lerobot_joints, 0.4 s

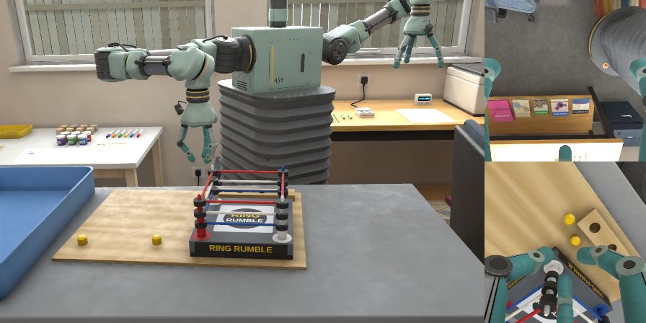R joints 76 88 -74 127 -125 111 109, 323 -402 147, 1 -1 -100, 25 97 0, 30, tips 0 -23 147, 20 12 146, -20 11 146. L joints -7 114 33 125 -96 118 -85, 298 394 328, 0 -1 -100, 0 -100 1, 142, tips 0 82 147, 71 -41 147, -71 -41 147. Torso joints 341. Base. Camera 1346 -809 528, -83 43 -34, 47 88 -2
{"right_j1.pos": 76.5, "right_j2.pos": 87.6, "right_j3.pos": -74.4, "right_j4.pos": 127.3, "right_j5.pos": -124.9, "right_j6.pos": 110.6, "right_j7.pos": 108.6, "right_grip.pos": 21, "right_thumb_x.pos": 0.0, "right_thumb_y.pos": -23.3, "right_thumb_z.pos": 146.7, "right_index_x.pos": 19.8, "right_index_y.pos": 11.8, "right_index_z.pos": 146.2, "right_middle_x.pos": -20.1, "right_middle_y.pos": 11.4, "right_middle_z.pos": 146.3, "left_j1.pos": -6.5, "left_j2.pos": 114.3, "left_j3.pos": 33.1, "left_j4.pos": 124.6, "left_j5.pos": -96.3, "left_j6.pos": 118.5, "left_j7.pos": -85.3, "left_grip.pos": 100, "left_thumb_x.pos": 0.0, "left_thumb_y.pos": 82.0, "left_thumb_z.pos": 146.6, "left_index_x.pos": 71.1, "left_index_y.pos": -41.1, "left_index_z.pos": 146.5, "left_middle_x.pos": -71.1, "left_middle_y.pos": -41.0, "left_middle_z.pos": 146.5, "t1.pos": 341.0, "forward.pos": 0.0, "left.pos": 0.0, "turn_left.pos": 0.0}

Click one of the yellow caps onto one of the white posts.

{"right_j1.pos": 67.0, "right_j2.pos": 89.3, "right_j3.pos": -79.6, "right_j4.pos": 129.7, "right_j5.pos": -126.2, "right_j6.pos": 95.2, "right_j7.pos": 116.6, "right_grip.pos": 23, "right_thumb_x.pos": 0.0, "right_thumb_y.pos": -23.6, "right_thumb_z.pos": 146.9, "right_index_x.pos": 20.6, "right_index_y.pos": 12.1, "right_index_z.pos": 146.5, "right_middle_x.pos": -20.9, "right_middle_y.pos": 11.7, "right_middle_z.pos": 146.6, "left_j1.pos": -6.7, "left_j2.pos": 114.3, "left_j3.pos": 33.1, "left_j4.pos": 124.5, "left_j5.pos": -96.3, "left_j6.pos": 118.4, "left_j7.pos": -85.4, "left_grip.pos": 100, "left_thumb_x.pos": 0.0, "left_thumb_y.pos": 82.0, "left_thumb_z.pos": 146.6, "left_index_x.pos": 71.1, "left_index_y.pos": -41.1, "left_index_z.pos": 146.5, "left_middle_x.pos": -71.1, "left_middle_y.pos": -41.0, "left_middle_z.pos": 146.5, "t1.pos": 341.0, "forward.pos": 0.0, "left.pos": -0.1, "turn_left.pos": 0.0}
